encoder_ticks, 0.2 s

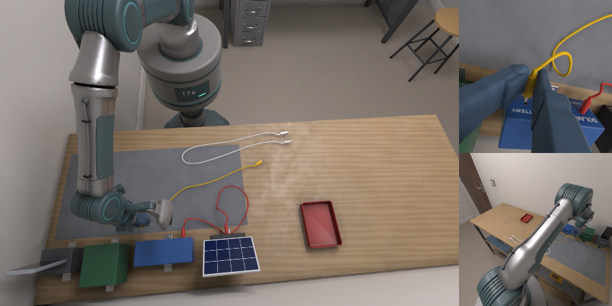R joints 28 55 75 10 52 -20, 634 -287 73, 5 13 -99, 25 96 14, 10. Torso joints 253. Base. Camera 815 -99 852, -37 17 -91, 33 94 4
2370,2673,2898,2162,2636,1820,10,253,0,0,2048

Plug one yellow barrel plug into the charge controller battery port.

2362,2701,2880,2161,2635,1829,6,253,0,0,2048
